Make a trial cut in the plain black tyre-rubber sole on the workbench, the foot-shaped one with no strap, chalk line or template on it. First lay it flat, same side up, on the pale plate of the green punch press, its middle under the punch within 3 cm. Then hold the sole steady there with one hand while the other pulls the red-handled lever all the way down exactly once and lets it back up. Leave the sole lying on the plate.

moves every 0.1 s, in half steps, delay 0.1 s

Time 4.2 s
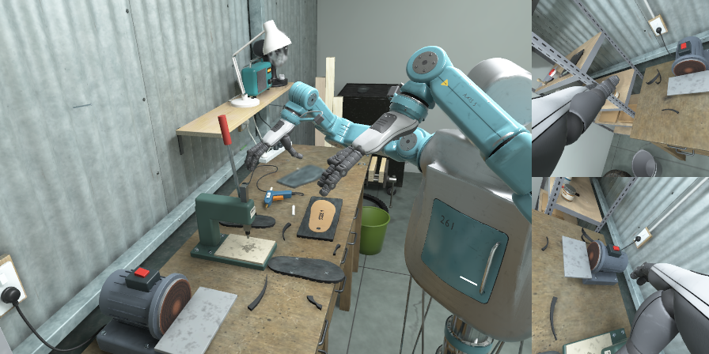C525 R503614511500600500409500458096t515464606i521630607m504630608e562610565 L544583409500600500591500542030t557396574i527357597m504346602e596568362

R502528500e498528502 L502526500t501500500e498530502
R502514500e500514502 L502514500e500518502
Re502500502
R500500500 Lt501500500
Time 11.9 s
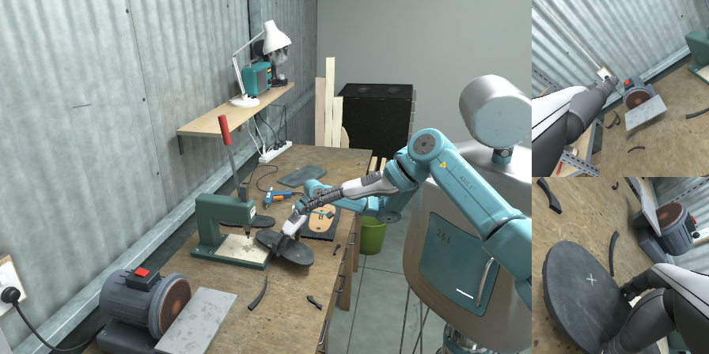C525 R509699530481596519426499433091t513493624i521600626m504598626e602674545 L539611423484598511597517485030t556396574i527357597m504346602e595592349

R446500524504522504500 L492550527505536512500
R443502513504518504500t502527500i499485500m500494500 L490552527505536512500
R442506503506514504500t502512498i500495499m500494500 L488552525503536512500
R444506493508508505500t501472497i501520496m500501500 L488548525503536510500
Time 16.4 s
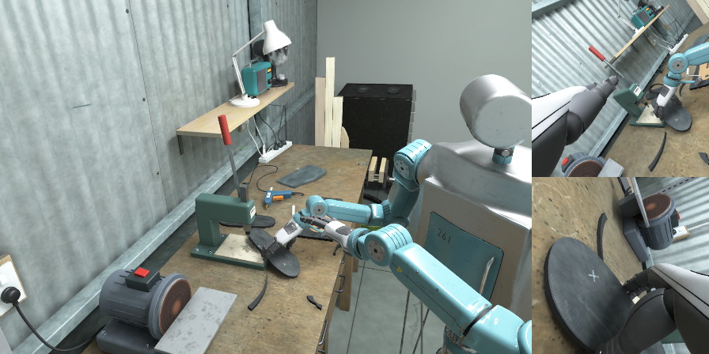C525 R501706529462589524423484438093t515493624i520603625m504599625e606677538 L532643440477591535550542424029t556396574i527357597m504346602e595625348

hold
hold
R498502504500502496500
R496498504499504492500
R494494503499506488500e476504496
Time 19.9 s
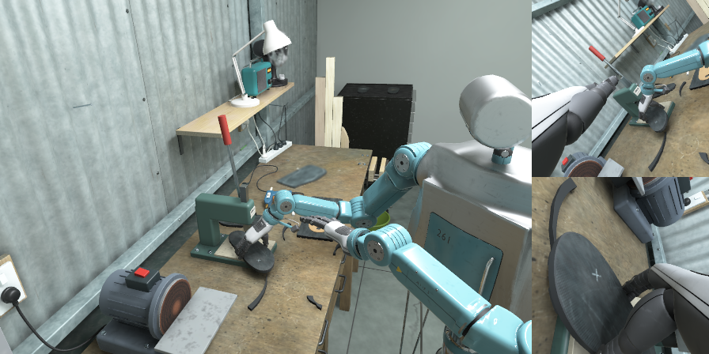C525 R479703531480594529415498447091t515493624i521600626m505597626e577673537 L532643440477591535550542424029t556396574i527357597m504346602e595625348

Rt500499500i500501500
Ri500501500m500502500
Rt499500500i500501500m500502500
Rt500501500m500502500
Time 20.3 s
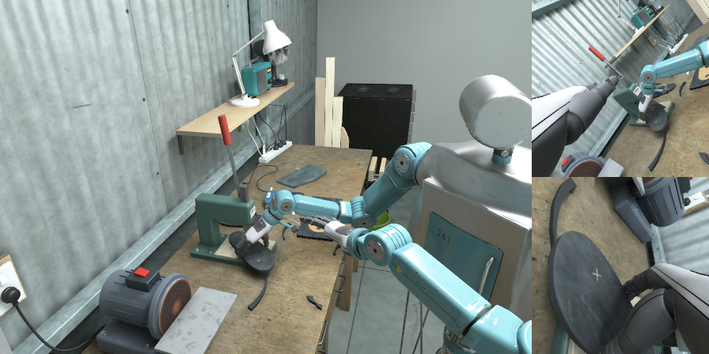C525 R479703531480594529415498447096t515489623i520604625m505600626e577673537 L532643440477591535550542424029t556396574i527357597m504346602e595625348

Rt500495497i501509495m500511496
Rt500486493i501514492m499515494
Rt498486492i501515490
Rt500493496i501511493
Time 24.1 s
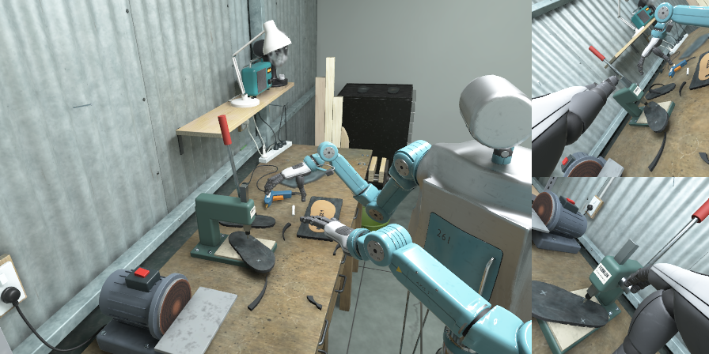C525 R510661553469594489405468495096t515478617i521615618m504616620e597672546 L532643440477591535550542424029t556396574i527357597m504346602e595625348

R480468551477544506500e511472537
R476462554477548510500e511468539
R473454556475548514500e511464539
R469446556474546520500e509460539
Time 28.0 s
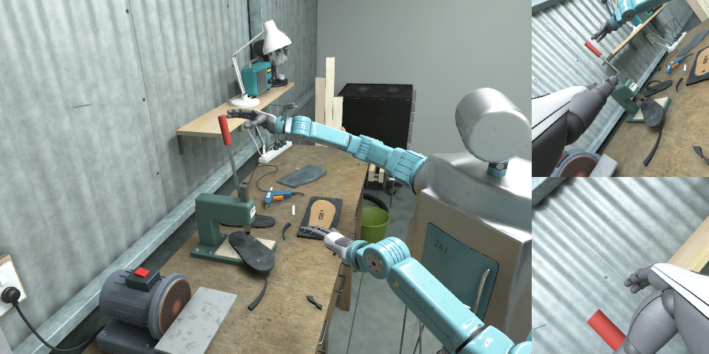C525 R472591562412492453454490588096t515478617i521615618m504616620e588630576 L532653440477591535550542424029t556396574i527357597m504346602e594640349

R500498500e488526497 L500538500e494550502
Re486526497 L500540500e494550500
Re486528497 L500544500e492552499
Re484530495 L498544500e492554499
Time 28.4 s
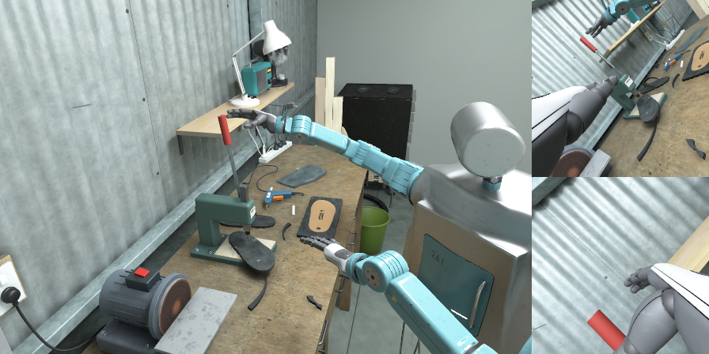C525 R472591562412492453454490588096t515478617i521615618m504616620e586634575 L532660440477591535550542424029t556396574i527357597m504346602e593648349

R500500502498500500500e482530495 L498544500e492554499
Re480530494 L500546500e492554499
Re478532494 L502548500e492556499
Re477532492 L500546500e492556499
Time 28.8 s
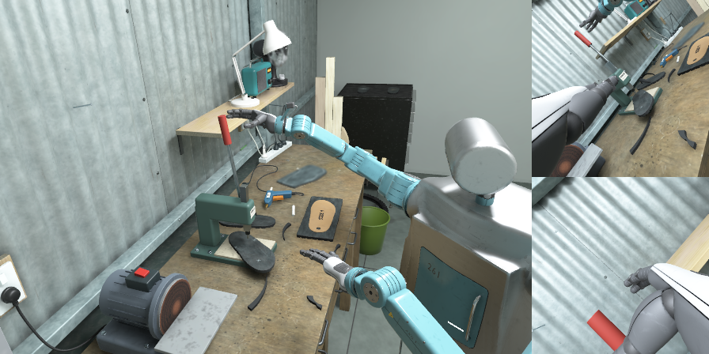C525 R472591562412492453454491588096t515478617i521615618m504616620e583640574 L532670440477591535550542424029t556396574i527357597m504346602e592659348

Re477532492 L500542500e490552499
Re475532492 L500542500e490552499
Re475532492 L500544500500500498500e490552499
Re473530490 L500542500e490550499
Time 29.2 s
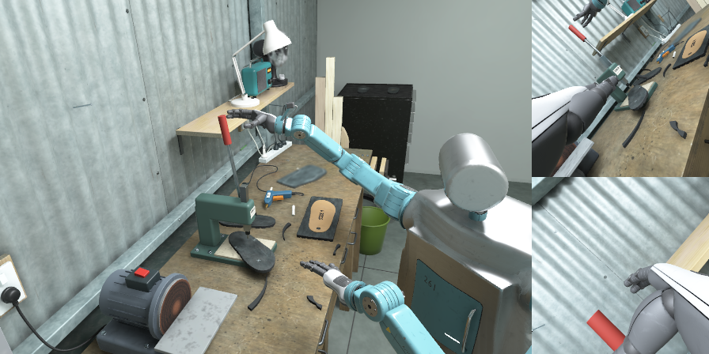C525 R472591562412492453454491588096t515478617i521615618m504616620e577647573 L532680440477591535550542424029t556396574i527357597m504346602e590671348

R500500500e473530490 L500538500e490548497
Re471530490 L500536500e488548497
Re469530487 L500534500e486548497
Re465530487 L500532500e484546497
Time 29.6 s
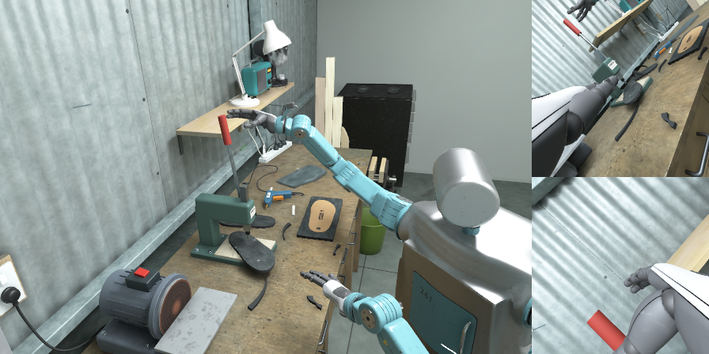C525 R472591562412492453454491588096t515478617i521615618m504616620e571654571 L532688440478591535550541424029t556396574i527357597m504346602e588682348

R500500500e469526487 L500528500e486540499
Re475520490 L500524500e490534499
R500502500e481516492 L502520500e494528500
Re485512493 L502518500e496524500
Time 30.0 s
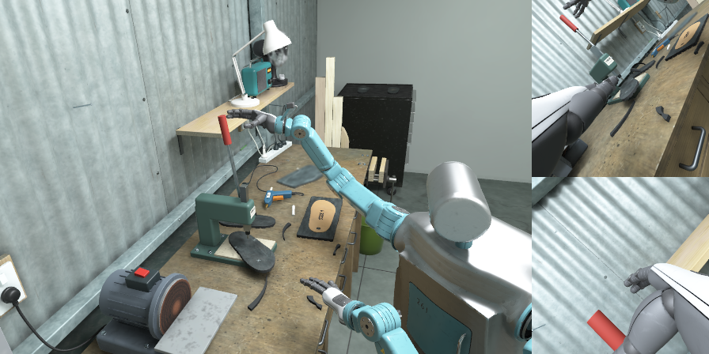C525 R472591562412492453454491588096t515478617i521615618m504616620e565659568 L532694440478591535550541424029t556396574i527357597m504346602e585690347

L500514500e498520502
L500510500500500502500e498516502
Le498510502
hold
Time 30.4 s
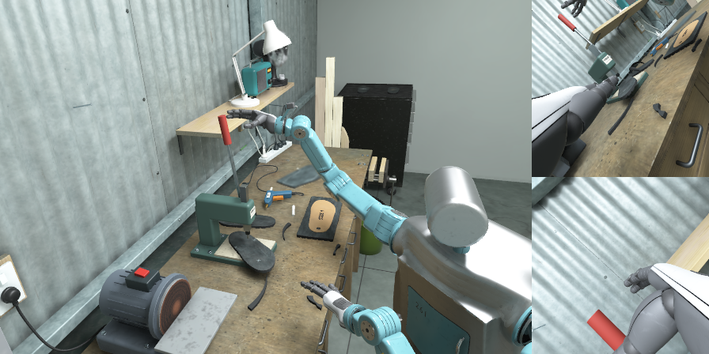C525 R472591562412492453454491588096t515478617i521615618m504616620e562661567 L532696440477591535550542424029t556396574i527357597m504346602e584694347

hold
Rt501499500m500498501 L500502504
R494502498t500504503i500495503m500492504 L493508517
R490502495t500510506i500489506m500487505 L483514533
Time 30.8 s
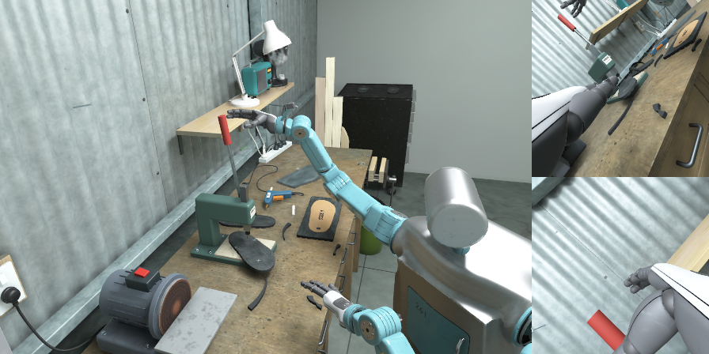C525 R472591562412492453454491588096t516478617i521615618m504615621e562661567 L532696441477591535550542424029t556396574i527357597m504346602e584695348

R485500493t499511506i500489506m500487504 L474518548
R481498490t500509504i500489505m500488502 L469520562
R477498488t500510502i500490502m500490500 L462526573
R477500488t500511501i500491501m500488500 L457530583
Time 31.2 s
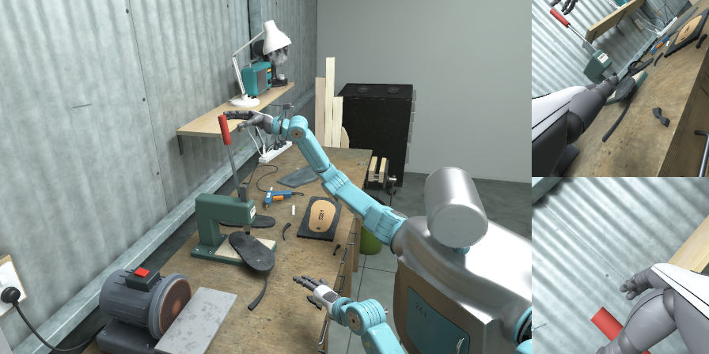C525 R468590560412492453454491588096t515489623i521603625m504600625e560660566 L526700452477591535550542424029t556396574i527357597m504346602e579696356

R475500488i500489500m500488500 L457530589e466478567
R475498486t500510500i500489500m500488500 L457530589502498500500e463452559
R475498486t500512500i500489500m500488500 L455530587e463442561
R475498488t500513500i500489500m500490500 L457532585e466444569
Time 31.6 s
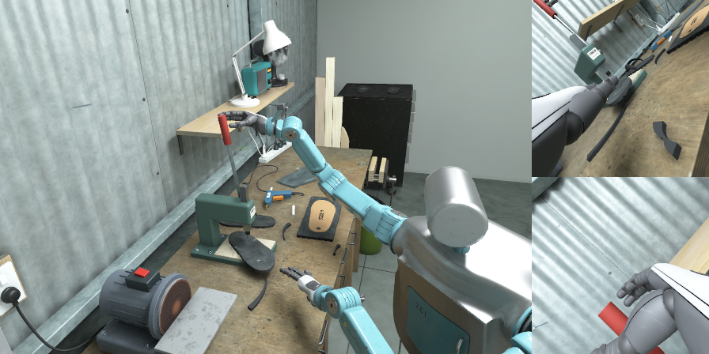C525 R463590558412492453454491588071t515501624i521589626m504586625e557658564 L517707471478591535551542424029t556396574i527357597m504346602e572691371

R475498488502500500500t500512500i500490500m500495500 L462530575e474450568
R477498488t500504500i500496500m500497500 L467528564e486468567
R479498488t500503500i500496500 L474526548e495490560
R481500490t500499500i500499500m501500500 L481524537
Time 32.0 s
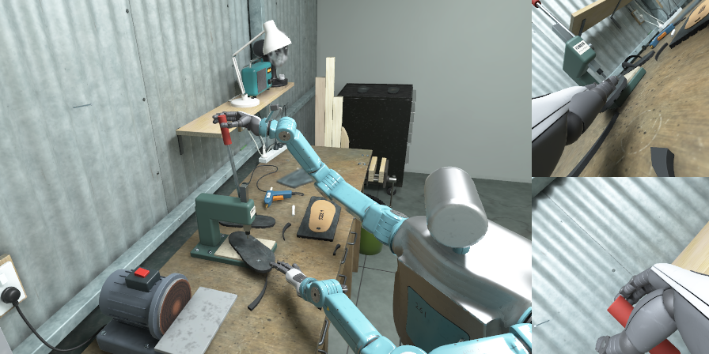C525 R458590555412492453454490588051t515513624i521579626m504578625e553657562 L510713486477591535551542424029t556396574i527357597m504346602e567682385

R487500493t500507499i500494499m500498499 L488518525
R492500495t500502500i500499500m500499500 L493510515
R496498498t500505500i500497500m500498500 L495506508
Rt500500501i500502500m500500501 L498502502
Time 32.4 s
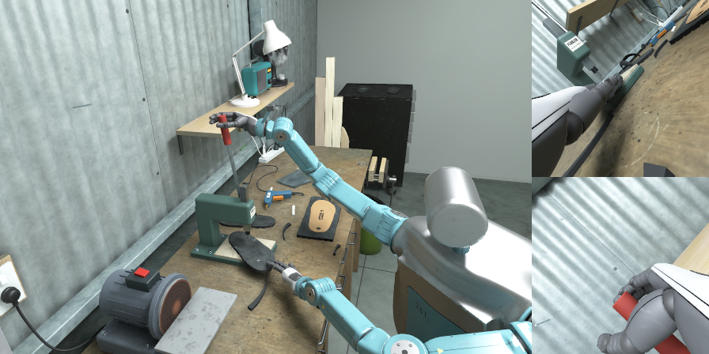C525 R456590554412492453454490588045t515516624i521576625m504577625e551656561 L507716491477591535550542425029t556396574i527357597m504346602e567682393

hold
Rt500499500
hold
L500502500
L500504500
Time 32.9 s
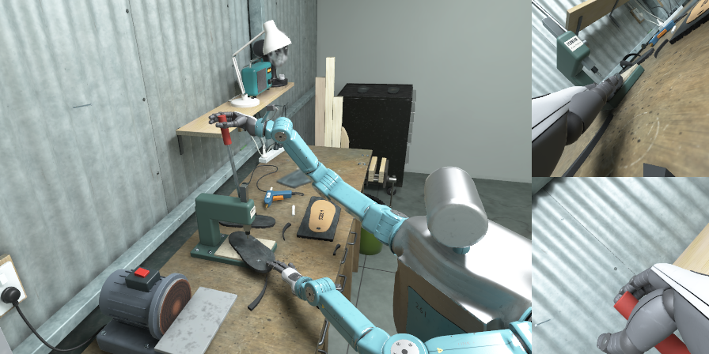C525 R455589554412492453454490588046t515516624i521577625m504577626e551656561 L507716491477591535550542425029t556396574i527357597m504346602e567682394

L500506500
L500506500
L500504500
L500504500
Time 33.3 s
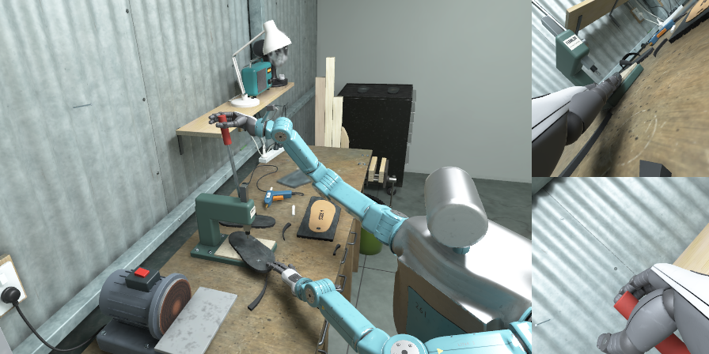C525 R455589554412492453454490588046t515516624i521577625m504577626e551656561 L507717491477591535551542425030t556396574i527357597m504346601e567683394

L500506500m501501501
L500506500
hold
L500504500
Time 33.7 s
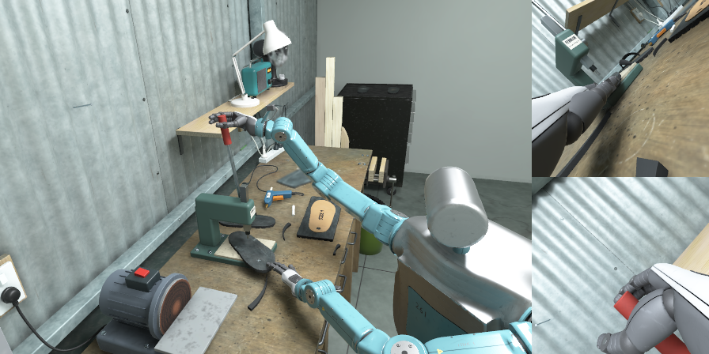C525 R455589554412492453454490588046t515516624i521577625m504577626e551656561 L507718491477590536550543425030t556396574i527357597m505345600e568683394

Lm500503503
hold
Lm500504504
Lm500503504
hold
L500504500
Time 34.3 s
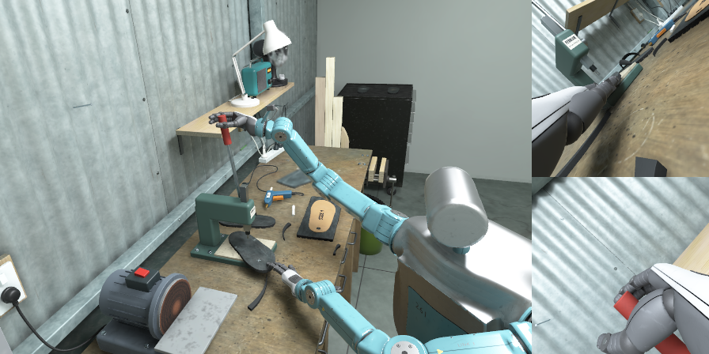C525 R456589554412492453454490588046t515516624i521577625m504577626e551656561 L507718491477590536550543425030t556396574i527357597m505345600e568684394

Lm499505505
L500504500m499505506
L500506500
Lm500505506
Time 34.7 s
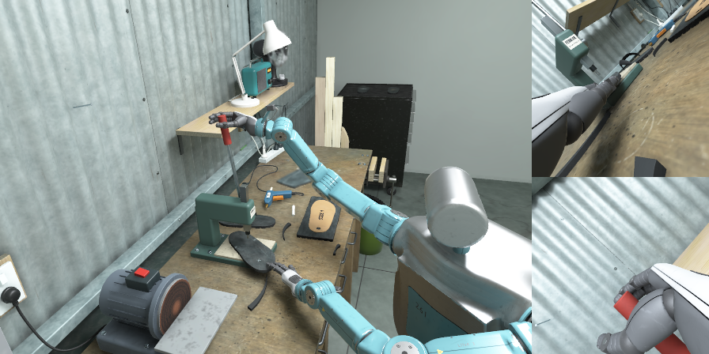C525 R456589554412492453454490588046t515516624i521577625m504577626e551656561 L507718491476590536550543425030t556396574i527357597m504345600e568684394

Lm500506507
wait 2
R502500500t500504500i500497500m500496500
Rt500505500i500496500m500494500 Lm500507507
R504500498t500505500i500495500
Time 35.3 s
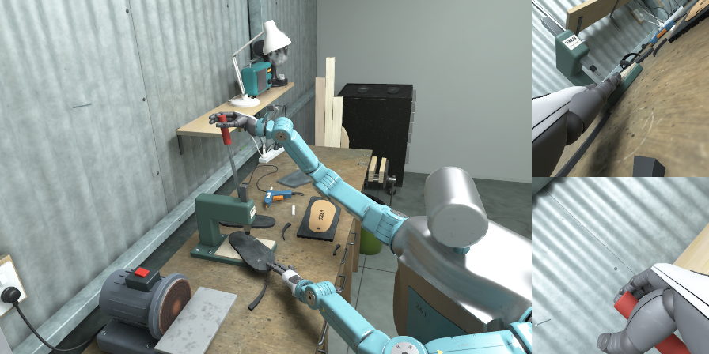C525 R456589554412492453454490588043t515518624i521576625m504575626e551656561 L507718491476590536550544425030t556396574i527357597m504345600e568684394

R506500498500498502500t500505500i500496500m500494500 L500506498m500507508
R510500497t500504500i500496500m500494500 Lm500507508
R514500495502498502500t500504500i500496500m500494500 Lm500508508
R525498490502496502500t500504500i500496500m500494500
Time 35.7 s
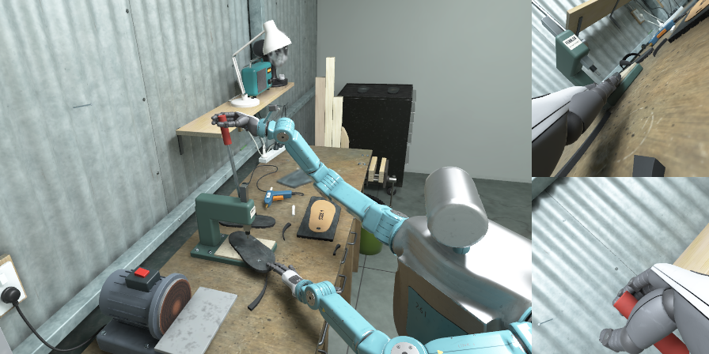C525 R458589553413491452453490588031t516523624i521571625m504568626e552656562 L507718491476590536550544425030t556396574i527357597m504345600e568684394

R539496485504492504500t500504500i500501500m500494500 Lm500508509
R558496479503488506500t500504500i500501500m500494500 Lm500508509
R570498474505486508500t500505500m500494500
R583504469507484511500t499505500m500494500e546532524 Lm500509509
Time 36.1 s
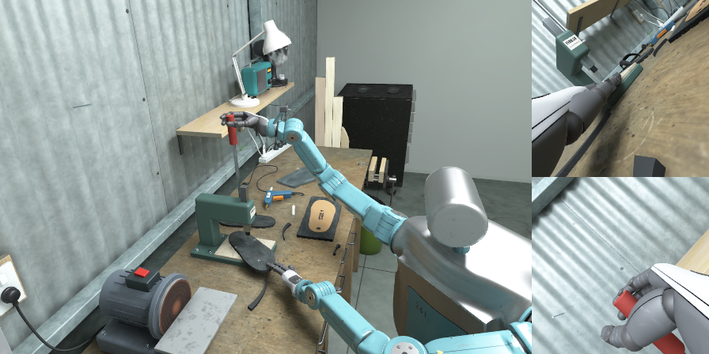C525 R467589549416489447448486584025t516528625i521573626m504561626e557659564 L507718491476590537550544425030t556396574i527357597m504346601e568684394

R591510465509482511500t499505500i500499500m500499499e552540524
R595518464509480511500t500505500e556546523 Lm500509509
R597524464509480511500t500505500
R595534466509482511500t500505500
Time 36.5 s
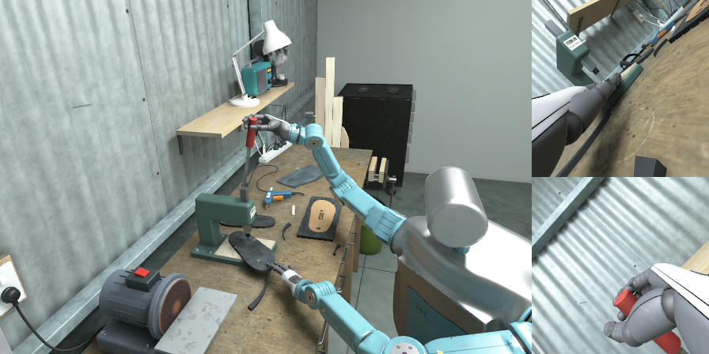C525 R487591542425486436439476576018t515533625i521573626m504561626e568667569 L507718491476590537550544425029t556396574i527357597m504346601e568684393

R591540465511482511500t500505500 L500508498m500509509
R587546467511480509500t500505500m500499500
R585550469511480509500t500504500
R581558470511482509500t500505500e571566488 L500506498
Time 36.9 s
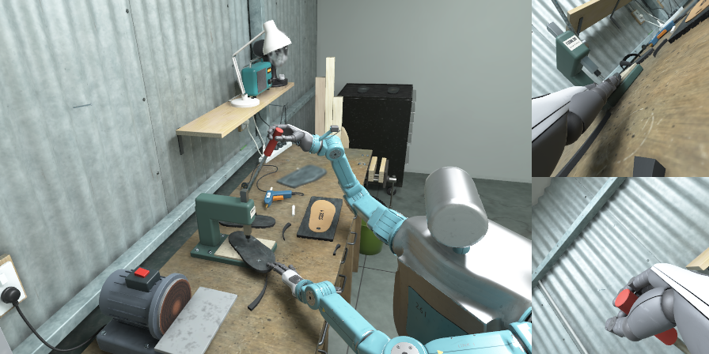C525 R507600534435486425432466565013t515539625i521572626m504561626e582679570 L507718491476590537550544425029t556396574i527357597m504346601e568684393

R577564472513482509500t500503499i500496500m500497499
R572570476513482509500t501511495i500491498m500494497
R568574477513482509500t502519490i499485496m500491496 Lm500509509
R558572479511484507500t503523487i499483494m500490495
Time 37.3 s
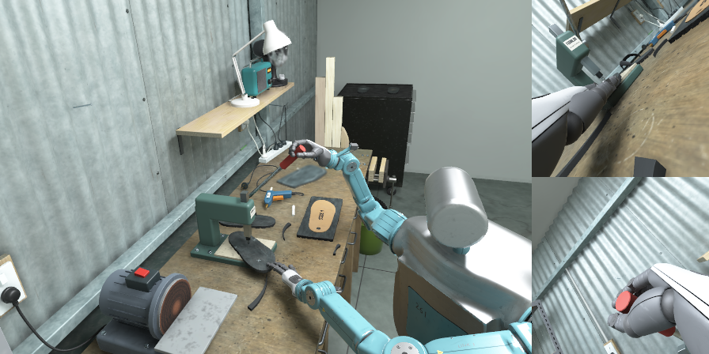C525 R523614528445489417428456553001t516547622i521566625m504559625e595694566 L507718491476590537550544425029t556396574i527357597m504347602e568684393

R548564482509486507500t503517491i499488496 Lm500509510
R535554489510488505500t503513493m500490496
R527544494508490503500
R522536498506492500500t505513493 Lm500508509
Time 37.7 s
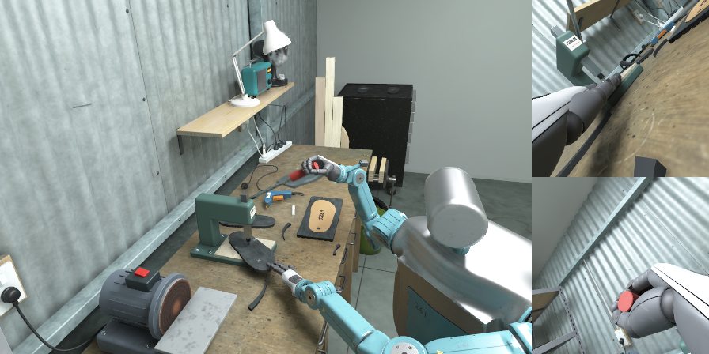C525 R533627524454492412426448543000t514552619i520560623m504559624e599711556 L507718491476590537550544425029t556396574i527357597m504346602e568684393

R518532499504494500500 Lm500508508
R514526499502496500500
R510522501502496498500t506513494 Lm500509509
R508518503t504514493m500490497 Lm500508508
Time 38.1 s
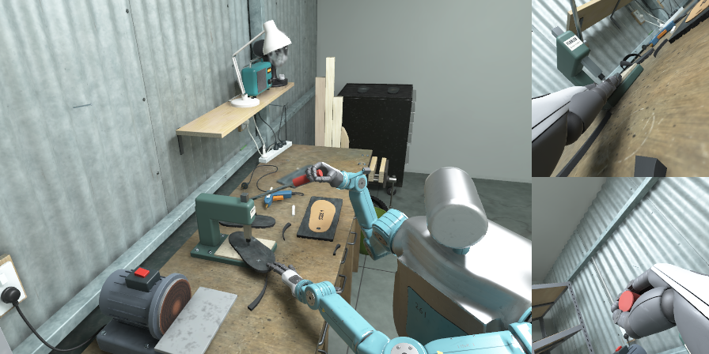C525 R536632522458494410427444538000t514553619i520560623m504561624e599718550 L507718491476590537550544425029t556396574i527357597m505347602e568684393

Rm500488496
hold
Lm500509508
hold
R504512502
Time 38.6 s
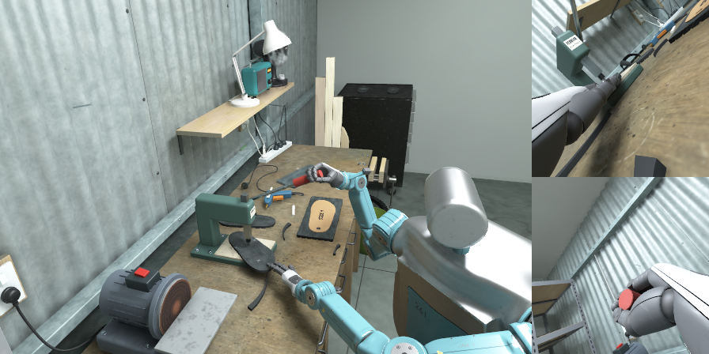C525 R537633522459496409426443536000t515554618i521562623m505564625e598718549 L507718491476590537550544425029t556396574i527357597m505346602e568684393

R506516502496500496500 Lm499509509
R508520501498500496500 Lm499510510
R508524501
R508524501
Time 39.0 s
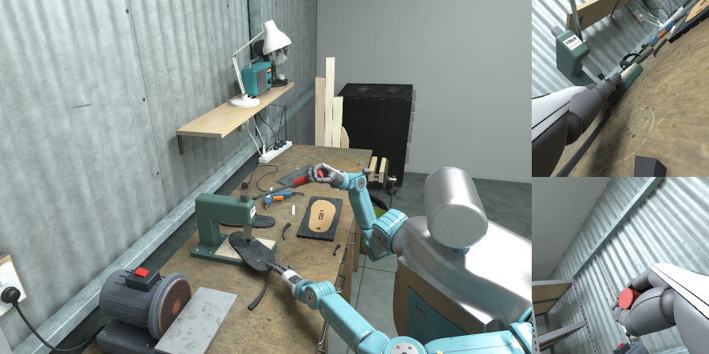C525 R537634522460496409426442535000t515556618i521564623m505566626e597719549 L507718491476590537550544425029t556396574i527357597m504347601e568684394

hold
Lm500510510
R506518502495502494500
Lm500510511
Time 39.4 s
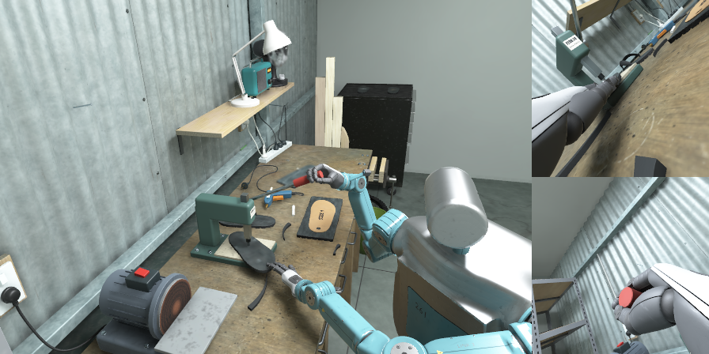C525 R537634522460497408427441534000t515558617i521566624m505568626e597719548 L507718491476590537550544425029t556396574i527357597m504347602e568684394

hold
Lm499510510
R506520500
R506522500 Lm499509509
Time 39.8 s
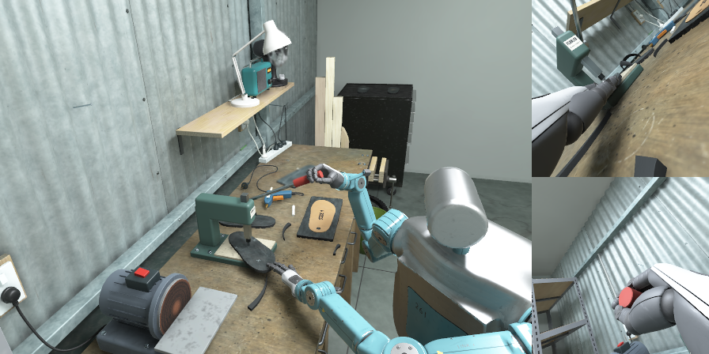C525 R537634522460497408427441533000t515558617i521566624m505568626e597719548 L507718491476590537550544425029t556396574i527357597m504347603e568684393

hold
hold
R498500504491504491500t502505497i499489497m499487497
R487478509487508489500t501502499i500496499m500495499 L500504500
R473454514483514487500t501500500i500501500m500502500
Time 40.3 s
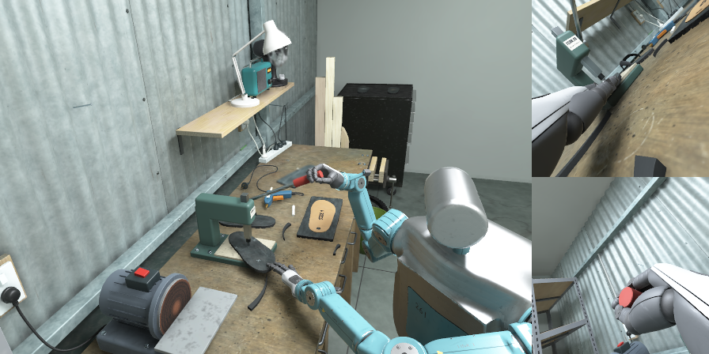C525 R537633522460497408426442534000t515557617i521565623m505567626e597717550 L507718491476590537550544425029t556396574i527357597m504347602e568684393

R458432519481518488500t501501499i500504500m500504500 L500506498m500509509
R444420526483518489500t501500499i500504500m500504500
R435416529483520489500t500498499i500503500m500503500
R427416528483520489500t500490502i500506501m500506500 Lm501509508
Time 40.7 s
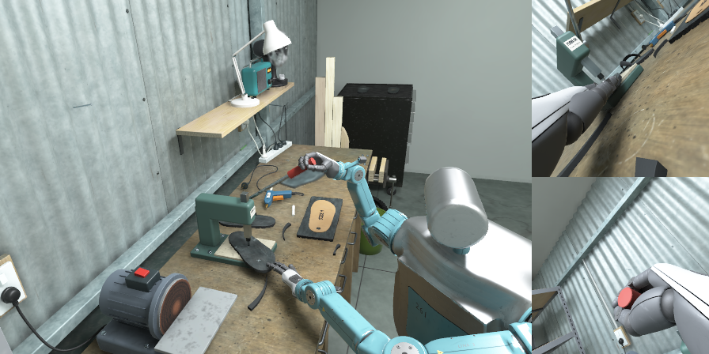C525 R529621525452492413426451546000t515556617i521568624m505570626e598705560 L507718491476590537550544425029t556396574i527357597m504347603e568684393

R423420528483520491500t500470506i500515501m499511499 Lm501508508
R417428529485520491500t500468507i500517501m499507499
R413434531487520489500t500474505i499515501m499502500e438416521
R409440535487522489500i499509500m499497500e433422513 Lm500508508
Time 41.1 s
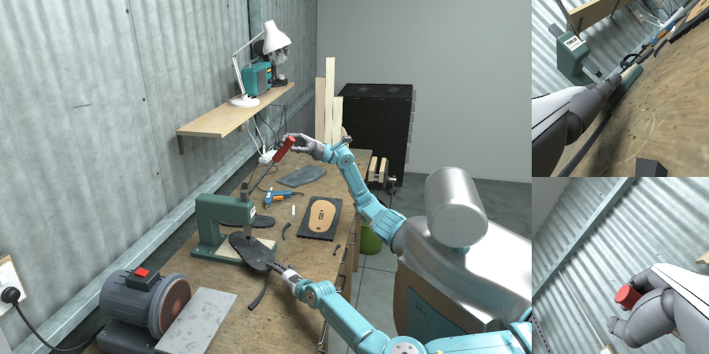C525 R513605531440488421430462560033t515534622i522583625m505579625e590685569 L507718491476590537550544425029t556396574i527357597m504347602e568684393

R407446537487522491500t500494501m500496500e431432504
R401456534487522489500t500497500i500499500m500496499
R399462536487522489500t500498500i500493500m500496499 Lm500508508
R399468538487522489500i500491500
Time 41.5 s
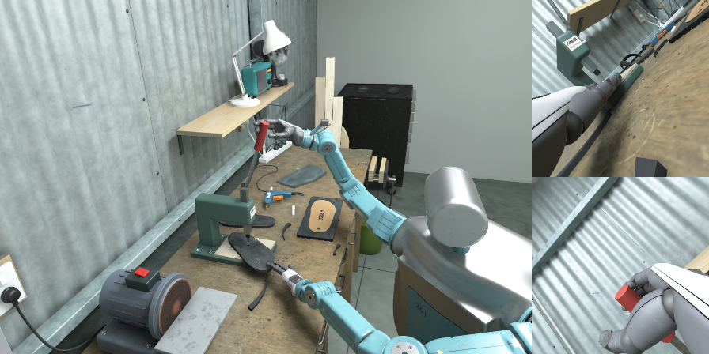C525 R494594539429487431436472572049t515520624i521591625m504577626e576671571 L507718491476590537550544425029t556396574i527357597m505347602e568684394

R397476538489522489500i500491500 Lm500507507
R397486536491522489500t500499500m500498500
R401492534491520489500i501495500m500499500
R413498529491518491500i501496500
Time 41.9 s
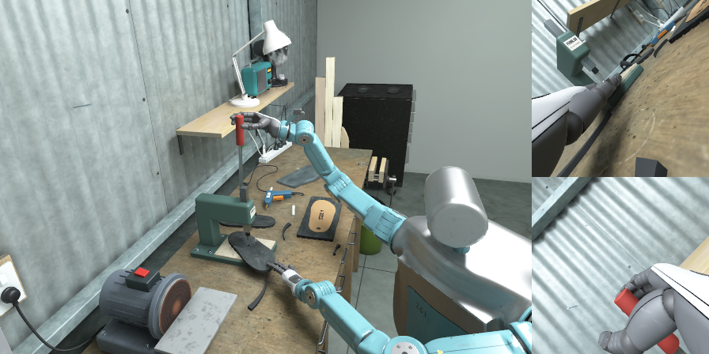C525 R473589547419489443445483582044t515519624i521582625m504574625e561662567 L507718491476590537550544425029t556396574i527357597m505347602e568684394

R428502524493516493500m500501500
R448502518497512494500i500497500
R465502511498508496500
R480502504i500499500
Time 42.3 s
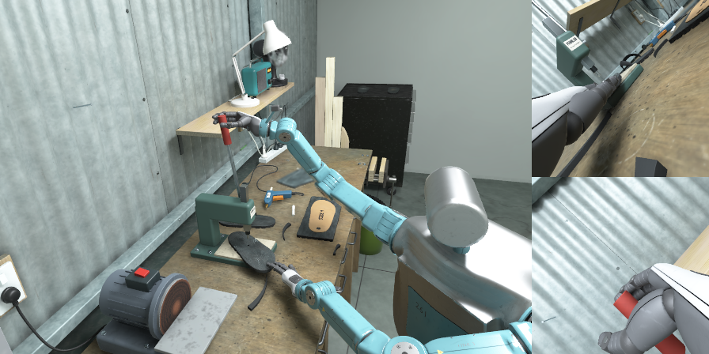C525 R458589553413492451452489587043t515519624i521579625m504574625e553656562 L507718491476590537550544425029t556396574i527357597m505347602e568684394

hold
R498502500498502500500i500498500
Ri500497500
R498502502i500497500 Lm500507507
